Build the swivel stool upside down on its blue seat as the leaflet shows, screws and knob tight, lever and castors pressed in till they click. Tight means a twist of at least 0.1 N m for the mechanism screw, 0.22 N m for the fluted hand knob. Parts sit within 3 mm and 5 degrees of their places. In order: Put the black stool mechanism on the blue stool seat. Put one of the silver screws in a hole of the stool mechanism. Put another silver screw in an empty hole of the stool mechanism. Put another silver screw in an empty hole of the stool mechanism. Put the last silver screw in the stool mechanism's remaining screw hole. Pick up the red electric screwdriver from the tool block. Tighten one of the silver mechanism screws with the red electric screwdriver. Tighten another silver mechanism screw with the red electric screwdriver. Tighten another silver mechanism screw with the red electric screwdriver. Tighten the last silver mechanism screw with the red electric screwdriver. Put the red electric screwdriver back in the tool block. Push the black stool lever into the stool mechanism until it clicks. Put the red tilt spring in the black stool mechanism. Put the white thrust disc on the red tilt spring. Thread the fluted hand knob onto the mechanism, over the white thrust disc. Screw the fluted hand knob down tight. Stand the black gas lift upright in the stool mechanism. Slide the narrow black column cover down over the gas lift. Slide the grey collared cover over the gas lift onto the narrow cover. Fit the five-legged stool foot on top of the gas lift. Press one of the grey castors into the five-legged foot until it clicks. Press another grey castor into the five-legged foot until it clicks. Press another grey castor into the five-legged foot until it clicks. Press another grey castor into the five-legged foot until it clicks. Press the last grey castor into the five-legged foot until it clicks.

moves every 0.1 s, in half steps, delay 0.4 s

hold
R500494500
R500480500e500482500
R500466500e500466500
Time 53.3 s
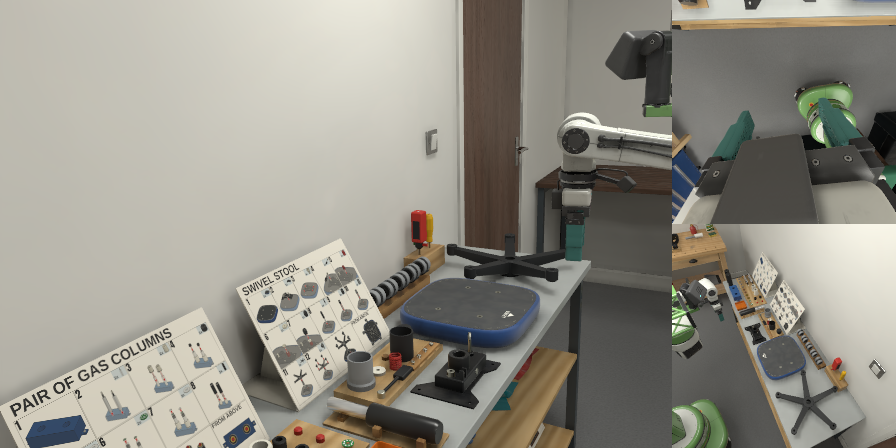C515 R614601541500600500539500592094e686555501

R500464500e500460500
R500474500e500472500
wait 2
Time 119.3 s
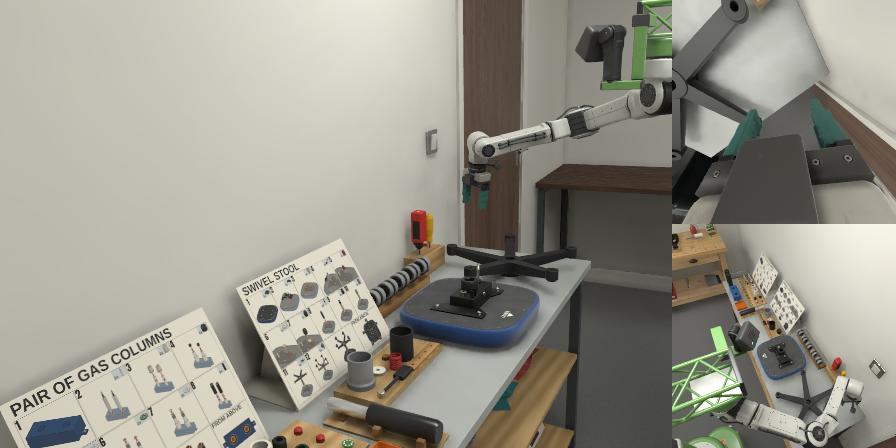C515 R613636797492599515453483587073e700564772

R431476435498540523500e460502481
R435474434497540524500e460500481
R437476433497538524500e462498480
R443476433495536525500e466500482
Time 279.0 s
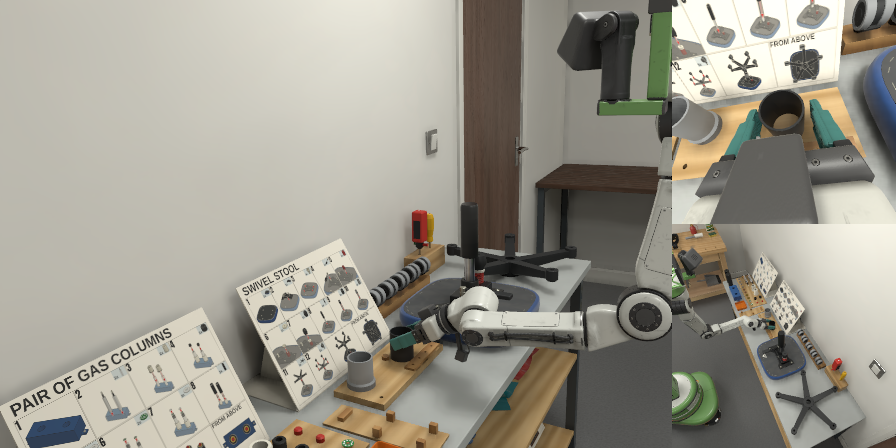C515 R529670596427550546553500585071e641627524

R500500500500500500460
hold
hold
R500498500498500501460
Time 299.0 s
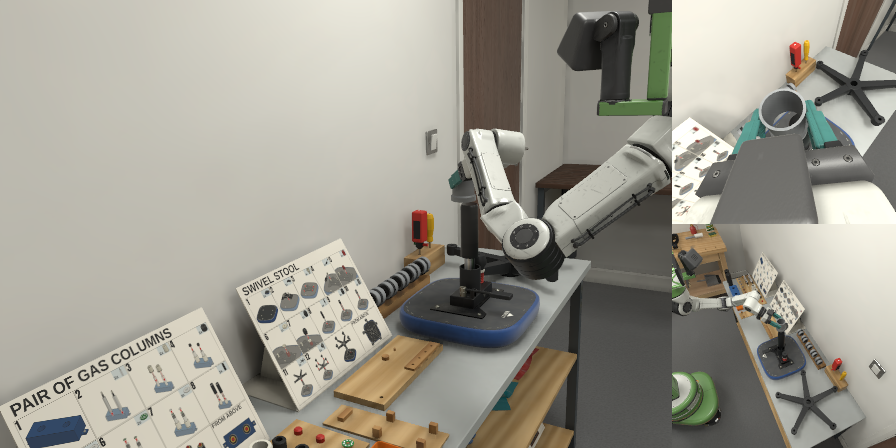C515 R583586655478550584597500525058e590594532

R500500497
R502504496
R503510497
R504516499
R502520499
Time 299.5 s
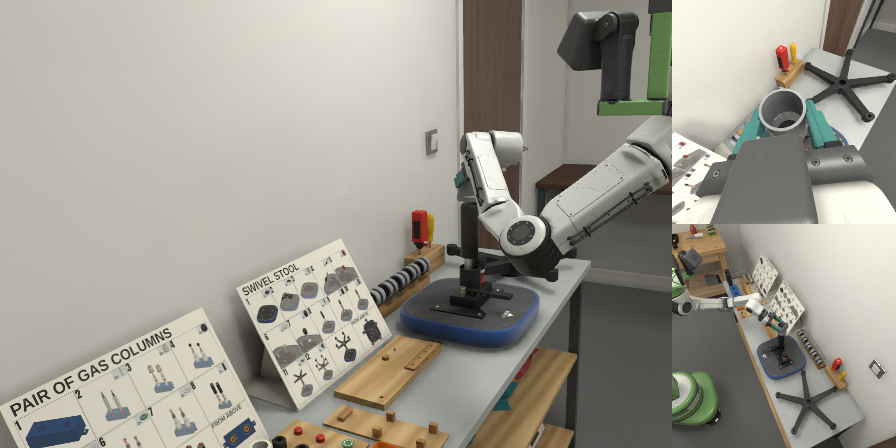C515 R584586657481550584598500522058e590594533

R502524499
R499530498
R500552500
R500576500
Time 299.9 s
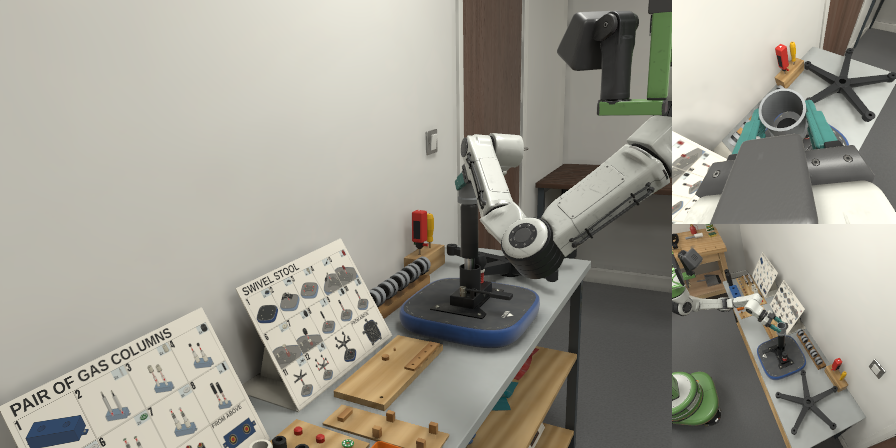C515 R585589656481550585598500522058e592596532

R502588499
R502588499
R502588499e542538488
R500588500
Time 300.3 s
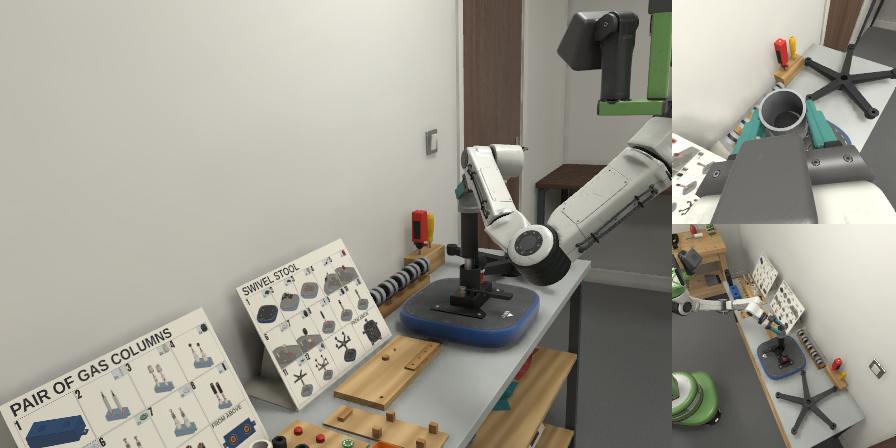C515 R585600656481550584598500522058e596601529

R500586500
R500580500
R502560499
R502536499
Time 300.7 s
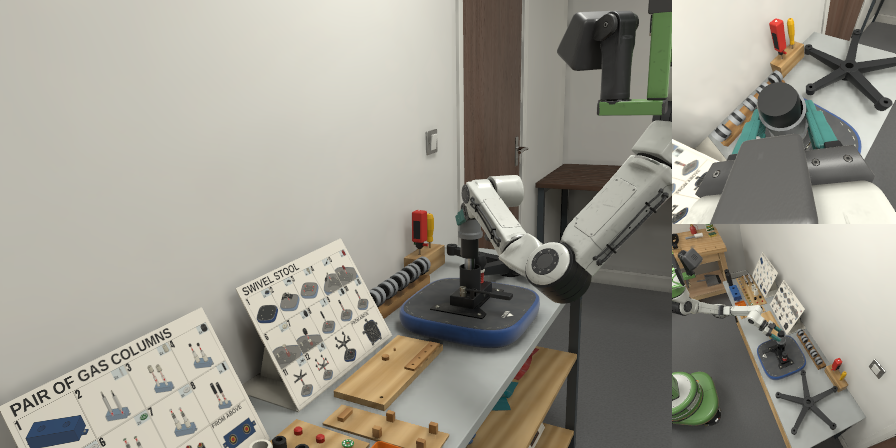C515 R585617656481550585598500522058e605609526

R502518499
R500514500
R500512500
R500510500
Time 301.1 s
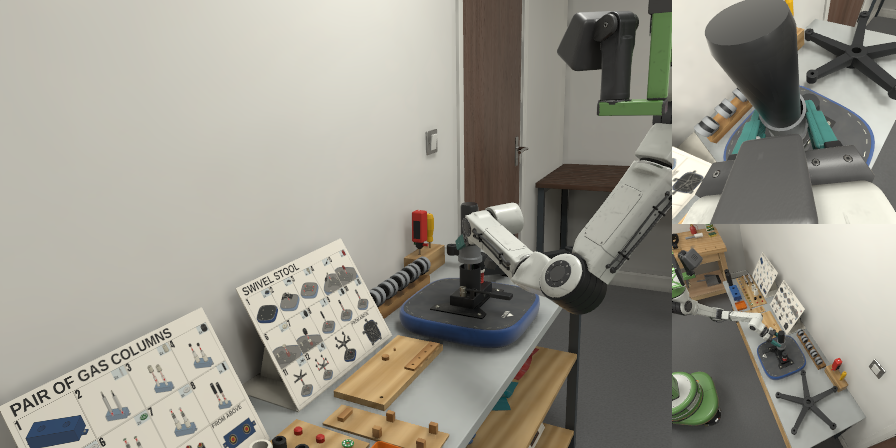C515 R585631656481550585598500522058e609612525

hold
hold
R500506500
R500502500
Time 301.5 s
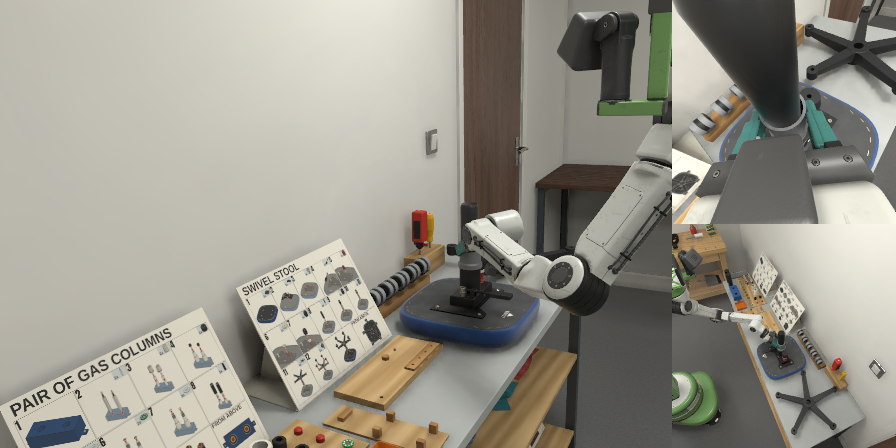C515 R585634656481550585598500522058e609612524

hold
R499502498
R500502497
hold
R504502499
hold
R503502500
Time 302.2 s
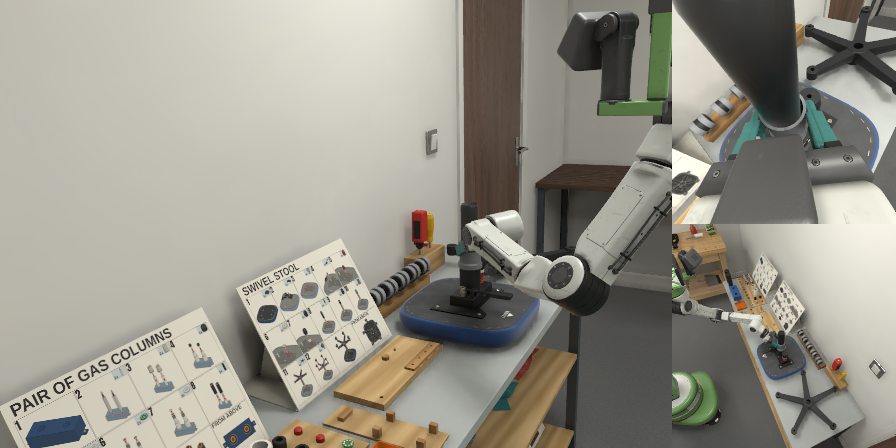C515 R585634656481550585598500522058e609612524

R501502502
R500502503
hold
R498502501
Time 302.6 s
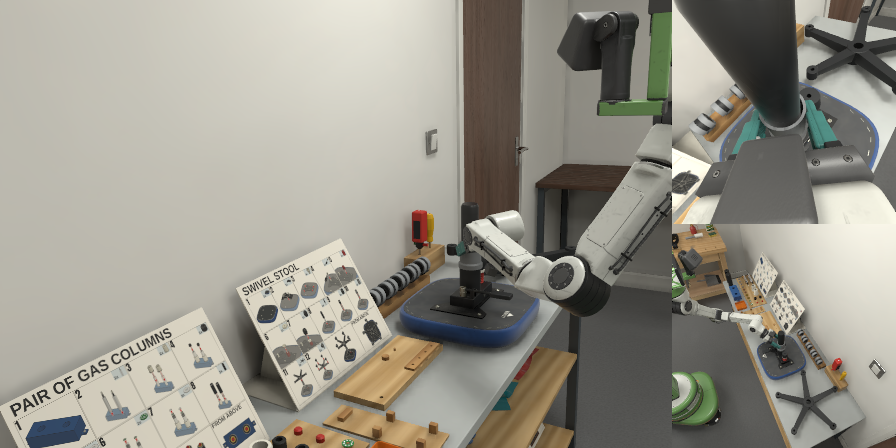C515 R585634656481550585598500522058e609612524

hold
R500504500
R502508499
hold
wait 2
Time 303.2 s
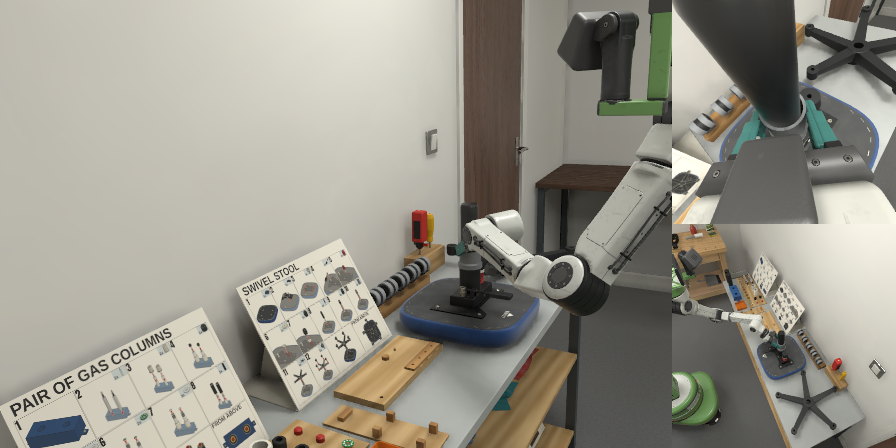C515 R585634656481550584598500522057e609612525

R498504501
R497502503
R497502500
R500502497
R502502496
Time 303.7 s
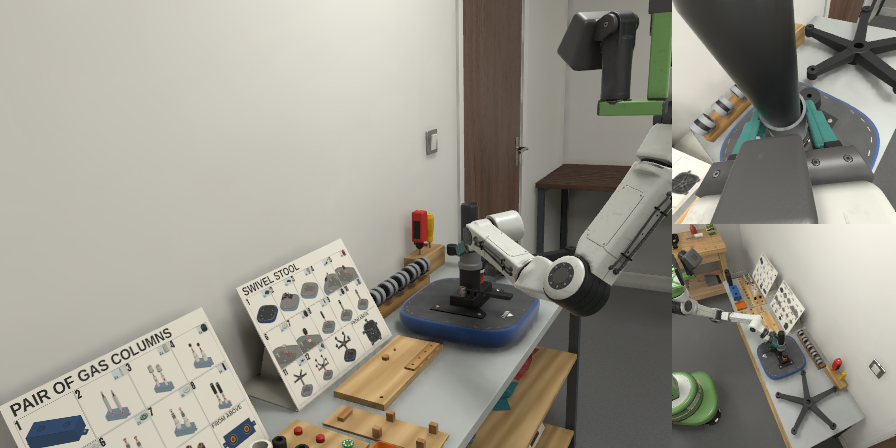C515 R585634656481550585598500522057e609612524

R503502497
R504502499
R506502500
R505502503
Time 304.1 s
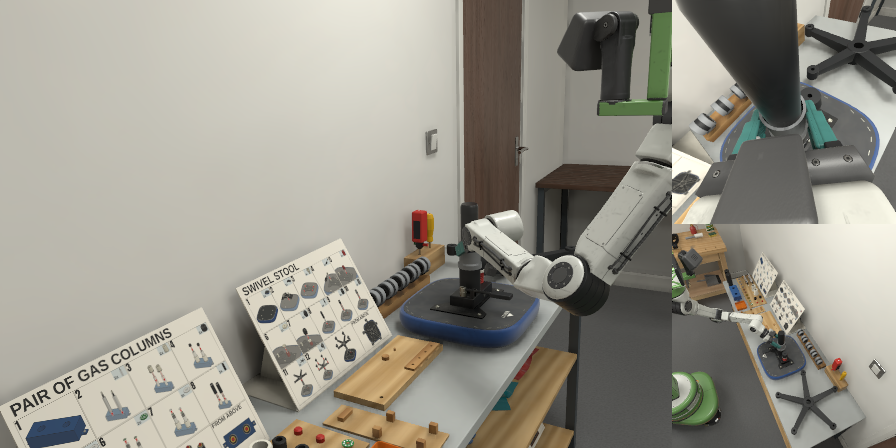C515 R585634656481550585598500522057e609612524

R504502505
R501502504
R498502504
R497502503
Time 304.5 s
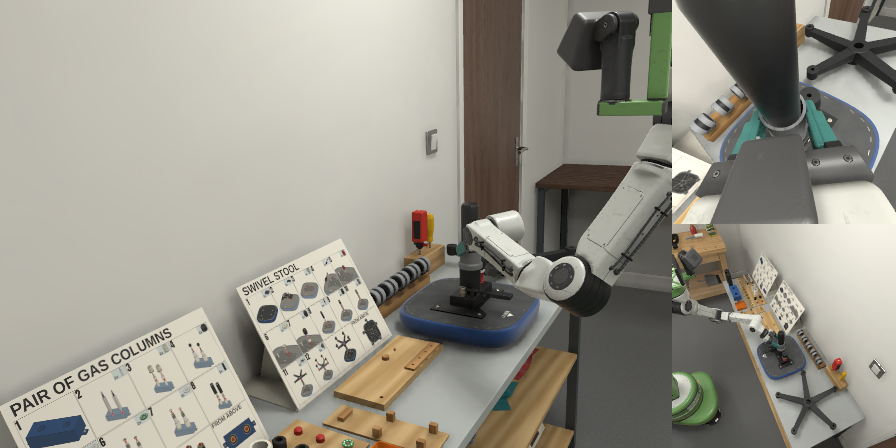C515 R585634656480550585597500522057e610612524

R497502500
R500504497
R502508499
R502508499
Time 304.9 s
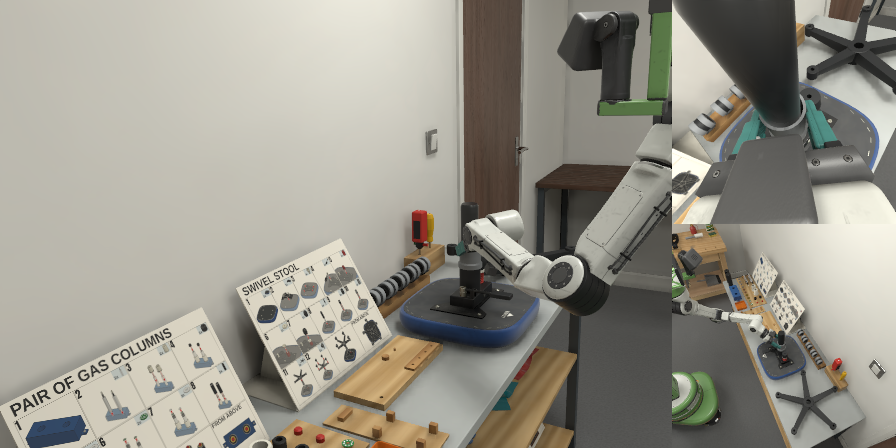C515 R585634656481550584598500522057e609612525

R502508499
hold
hold
R498506501
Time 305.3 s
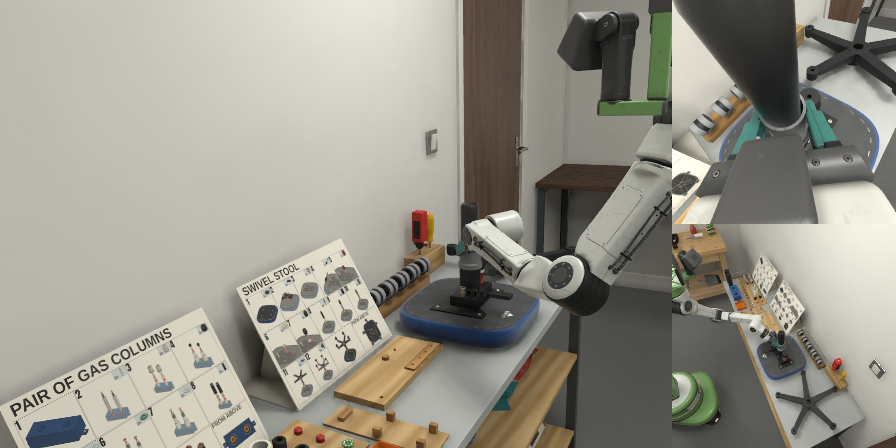C515 R585634656481549585598500522057e609612524

R496502501
R496502498
R498502494
R503502495
R506502498
R507498499
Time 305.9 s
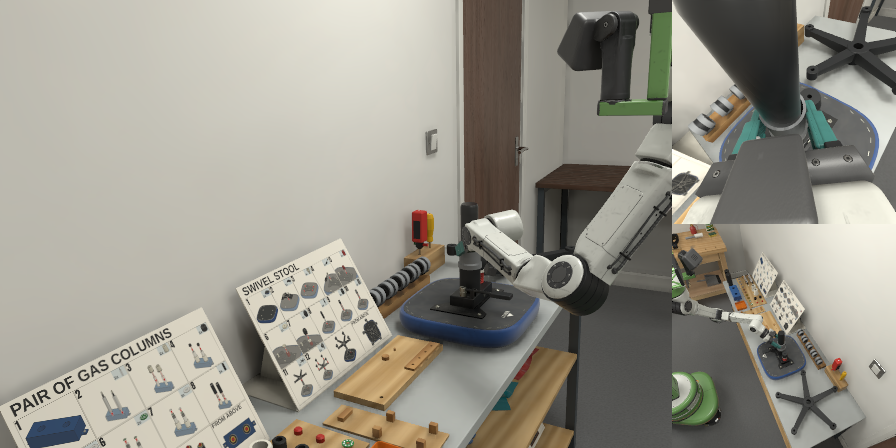C515 R584634656481550585598500522057e609612525

R507498502
R505500503
R504500507
R500498506
